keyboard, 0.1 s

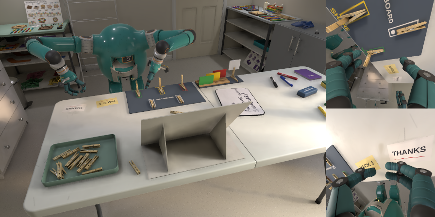R -486 608 1053, 33 94 6, -94 31 15, 18, tips 0 -18 129, 12 17 131, -12 17 130. L -104 594 1148, -38 92 14, -16 8 -98, 88, tips 0 53 145, 12 -52 147, -12 -52 147. Base. Camera 1451, -2 57 82, 100 3 0

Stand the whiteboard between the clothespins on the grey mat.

R> a2 f9 s1 k2 q5 j1 x1 L> d1 r1 i1 q1
